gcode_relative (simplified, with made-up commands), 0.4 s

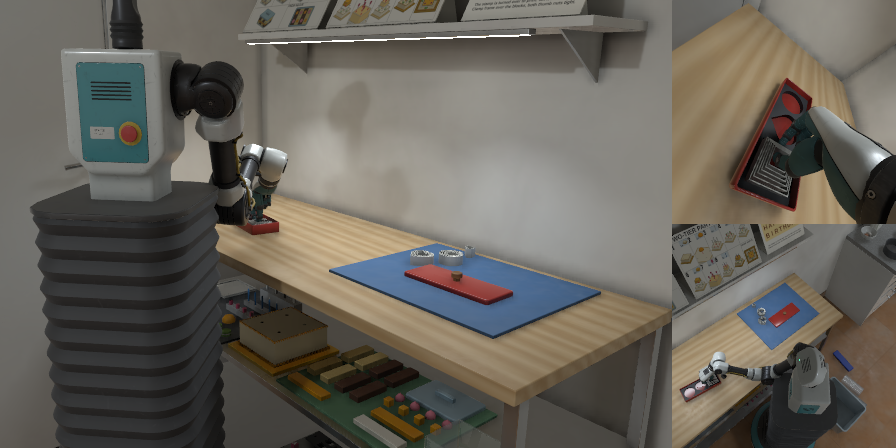R 561 -143 30, 1 1 -100, 83 55 1, 4, tips 16 33 124, 16 60 124, 7 45 64, -10 42 57, -22 41 51. Base. Camera -1308 -559 500, 97 9 -25, 9 -100 1

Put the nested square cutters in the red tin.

G91 G1 X-5.3 Y-3.2 Z-0.5 A-0.3 B0.2 C0.0 S20.1
M100 (thumb) -0.1 -5.9 0.0
M100 (index) -0.9 11.1 -0.1
M100 (middle) -1.0 -0.2 4.9
M100 (ring) 0.1 -0.6 3.2
M100 (little) 0.9 -1.3 5.0
